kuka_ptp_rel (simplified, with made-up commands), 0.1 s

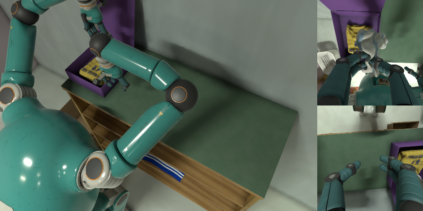R joints 145 53 -70 115 117 -94 2, 375 -15 1000, 9 5 -99, -8 100 4, 44, tips 0 -31 146, 12 30 147, -12 30 147. L joints 148 65 -72 90 -59 114 -19, 466 145 1097, 0 0 -100, 8 -100 0, 0, tips 0 4 141, 12 -8 145, -12 -7 145. Torso joints 323. Base. Camera 25 -548 1758, 41 38 -83, 61 -79 -6

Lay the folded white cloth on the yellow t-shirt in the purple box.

R: GRIP(44.4)
